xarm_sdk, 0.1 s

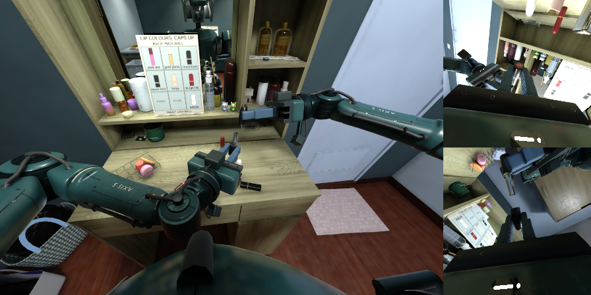R 440 -110 1025, -1 100 -7, -93 1 38, 18. L 400 -73 945, 83 -55 -12, 55 83 -3, 18. Base. Head -7 41. Camera 113 -10 1210, 75 -9 -66, -12 -99 0
right.set_servo_cartesian([440.4, -110.0, 1025.4, 99.8, 67.4, -170.2])
right.set_gripper_position(142)
left.set_servo_cartesian([400.1, -72.8, 945.4, -167.1, 82.9, 159.2])
left.set_gripper_position(141)
base.move(0.0, 0.0, 0.0)
head.move(-6.8, 41.3)

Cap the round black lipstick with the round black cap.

right.set_servo_cartesian([435.9, -106.6, 1017.1, 97.6, 67.5, -172.1])
right.set_gripper_position(1)
left.set_servo_cartesian([396.3, -75.9, 948.0, -167.0, 84.7, 159.7])
left.set_gripper_position(3)
base.move(-0.2, -0.2, 0.0)
